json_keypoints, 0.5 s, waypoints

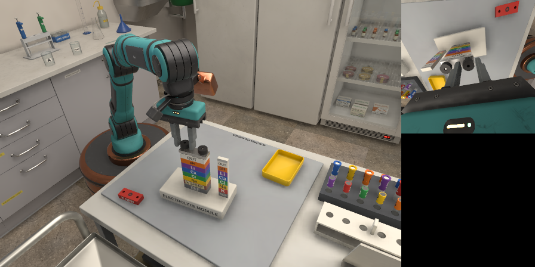R 928 -13 199, -1 0 -100, -82 -57 1, 33. Camera 1478 -254 649, -72 38 -58, 50 86 -7
{"arm": {"points": [929.3, -13.2, 318.5, 950.4, 1.7, 198.3, 906.5, -28.5, 198.7]}}

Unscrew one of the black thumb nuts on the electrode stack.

{"arm": {"points": [927.7, -14.5, 319.4, 950.9, -27.5, 199.4, 904.6, -1.3, 199.4]}}
